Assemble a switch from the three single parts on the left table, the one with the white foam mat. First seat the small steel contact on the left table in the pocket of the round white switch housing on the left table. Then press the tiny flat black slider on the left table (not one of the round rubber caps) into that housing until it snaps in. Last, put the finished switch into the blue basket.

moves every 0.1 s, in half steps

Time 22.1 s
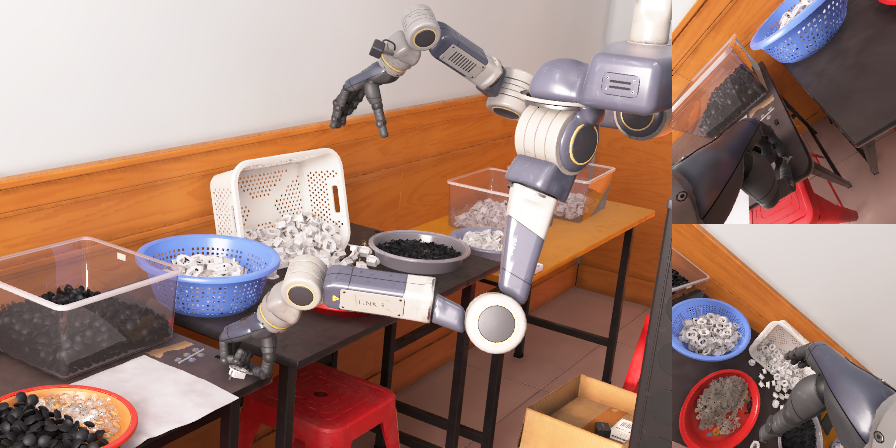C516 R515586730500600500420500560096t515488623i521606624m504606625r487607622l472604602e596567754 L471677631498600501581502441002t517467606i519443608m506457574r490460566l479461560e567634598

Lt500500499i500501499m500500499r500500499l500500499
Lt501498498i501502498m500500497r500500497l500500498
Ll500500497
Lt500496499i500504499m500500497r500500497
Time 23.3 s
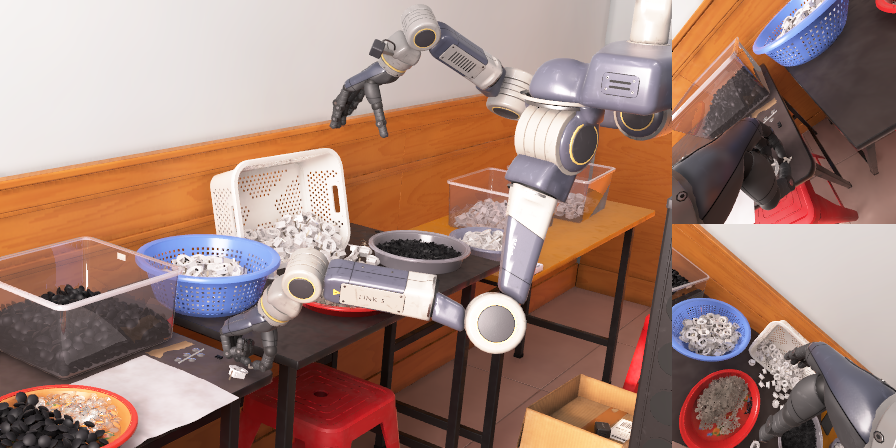C516 R515586730500600500420500560096t515488623i521606624m504606625r487607622l472604602e596567755 L472674632498600501581502441001t517466606i518443608m506456565r490459558l479460553e567634598

hold
hold
L500486498500496500500
L500474496500490500500
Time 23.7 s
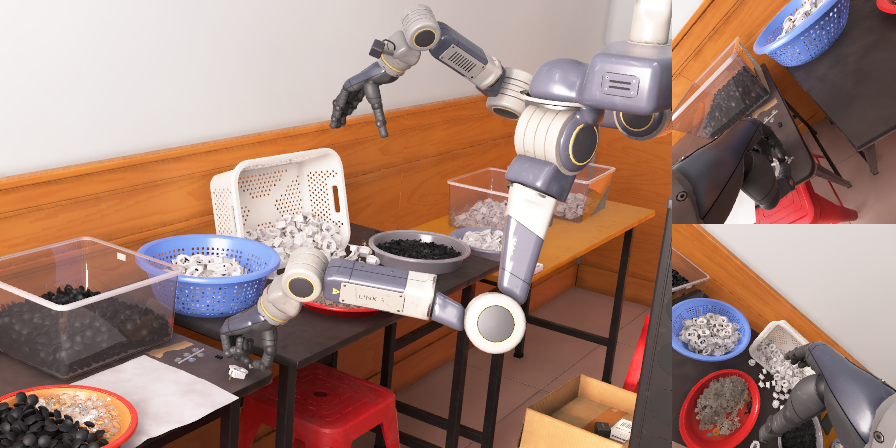C516 R515586730500600500420500560096t515488623i521606624m504606625r487607622l472604602e596567755 L471674631498600501581502442002t517466606i518443608m506456565r490458558l478459552e567633598

L500476498502480498500t500496498i501505498r500499499
L502488498504470497500t500497498i501504498
L502492498504466499500t500498499m500500501r500500501l500500501
L500494498504464499500m500500502l500501501
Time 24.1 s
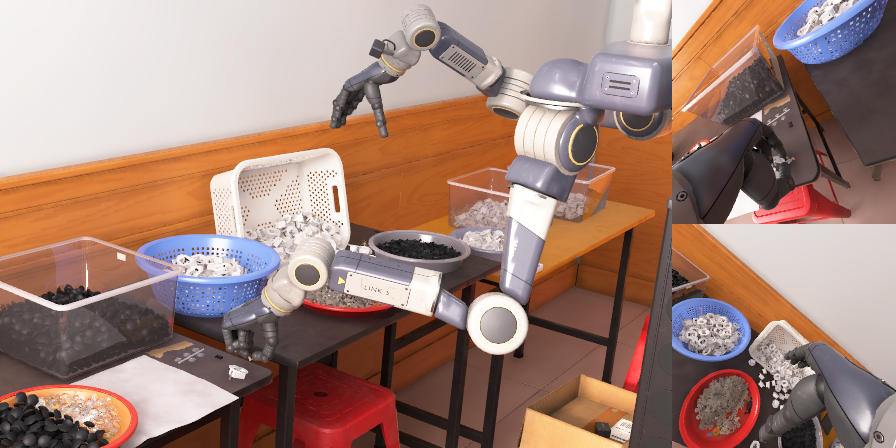C516 R515586730500600500420500560096t515488623i521606624m504606625r487607622l472604602e596567755 L471670631499600503590502456001t517466606i519444608m506456565r490458557l478459552e569635600

L500494498504464499500r500501502l501501502
L502494498506466499500m500500502r500500502
L502494498506466499500
L500494498504464500500
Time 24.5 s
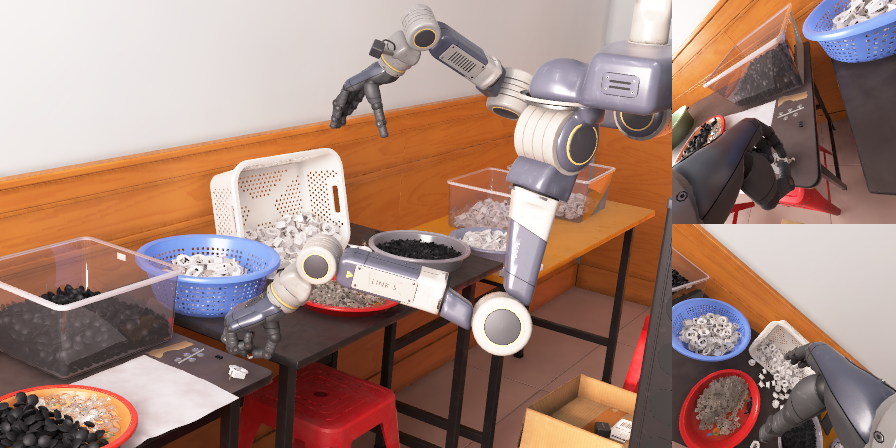C516 R515586730500600500420500560096t515488623i521606624m504606625r487607622l472604602e596567755 L471669630499600508599502485001t517466606i519444608m506456567r490458560l479460554e571636604

L500496498504464500500
L500496498506464501500
L502494498506466501500
L502494498504466500500
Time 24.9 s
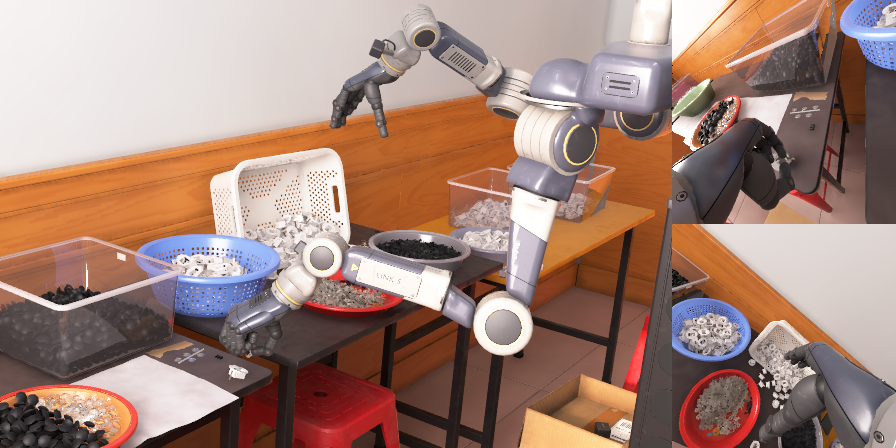C516 R515586730500600500420500560096t515488623i521606624m504606625r487607622l472604602e596567754 L471669630496599511599502512001t517466606i519444608m506456567r490458560l479460554e572637607

L502496496504464500500
L502496496506464501500
L502496498506466503500
L500498498504466502500e490498499
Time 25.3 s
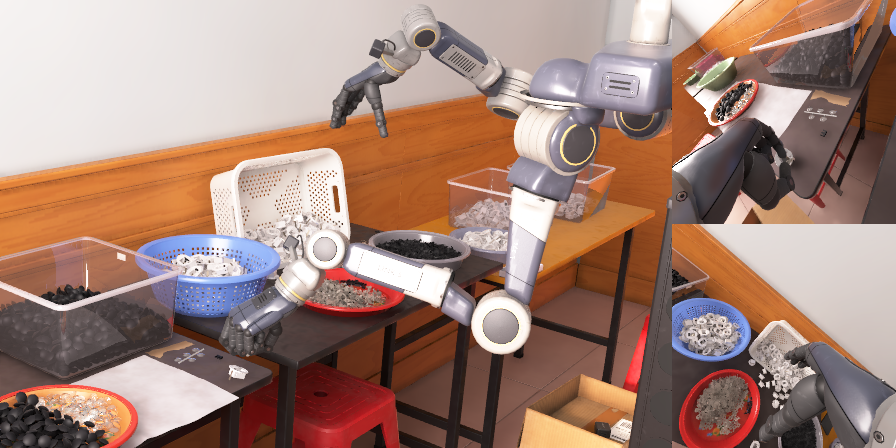C516 R515586730500600500420500560096t515488623i521606624m504606625r487607622l472604602e596567754 L470668629492599514592502538001t517466606i519444608m506456567r490458560l479460554e572637609

L500498498504464502500
L500496496504464502500
L502496498506466503500
L502498498505466505500
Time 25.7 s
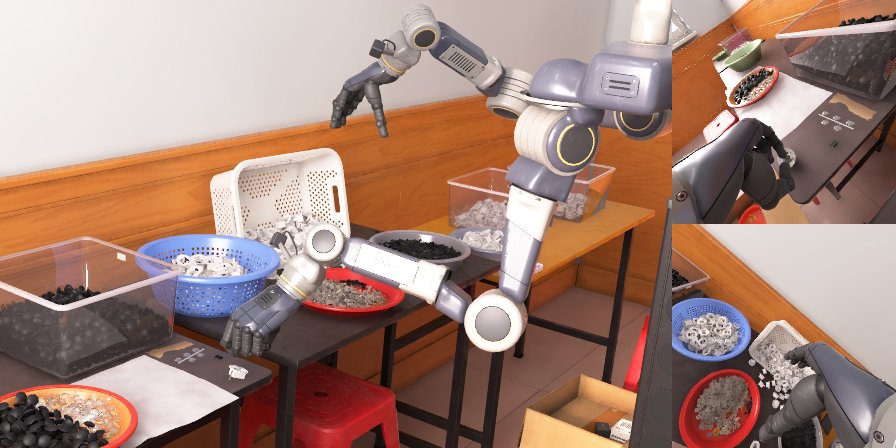C516 R515586730500600500420500560096t515488623i521606624m504606625r487607622l472604602e596567754 L470668629487598514579502561001t517466606i519444608m506456567r490458560l479460554e570637609

L502498498503464504500
L502498498504464502500
L502498498503466504500
L502498498503466504500
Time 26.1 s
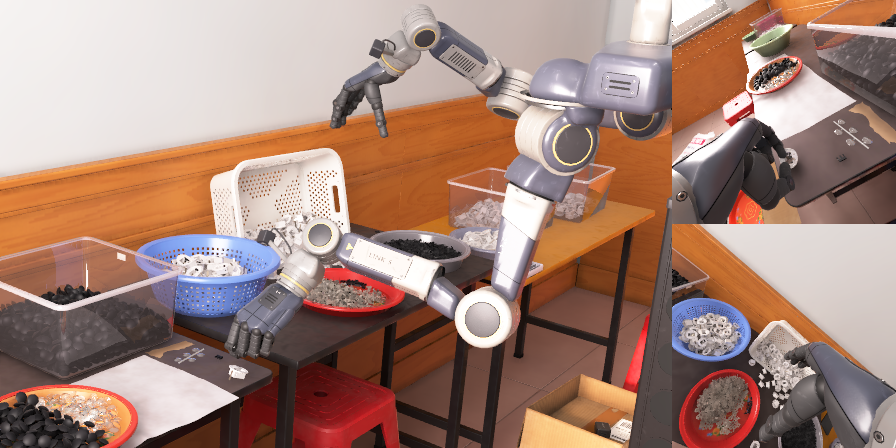C516 R515586730500600500420500560096t515488623i521606624m504606625r487607622l472604602e596567755 L470668628480597513560502580001t517466606i519444608m506456567r490458560l479460554e567636610

L502500498503464504500
L502500498501464504500
L502500498501466504500
L502500500501466504500
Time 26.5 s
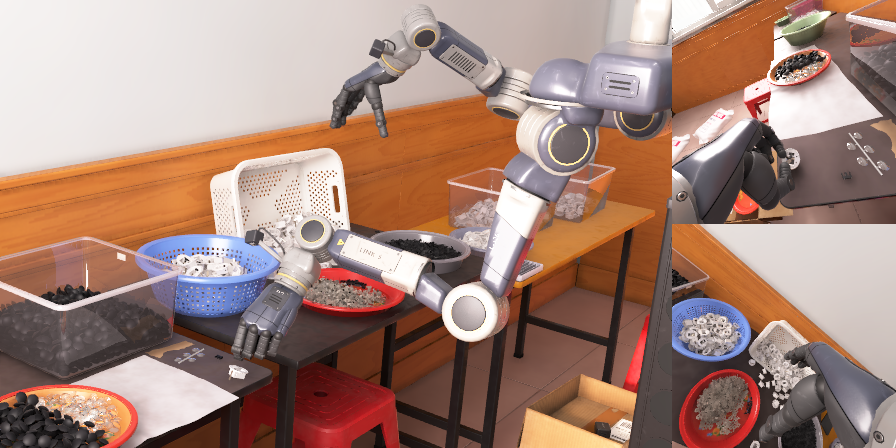C516 R515586730500600500420500560096t515488623i521606624m504606625r487607622l472604602e596567755 L470668628474596508536502593001t517466606i519444608m506456567r490458560l479460554e562635613

L502498500501464506500e469488506
L502498500501464506500
L502500498501466506500
L500500500501466504500
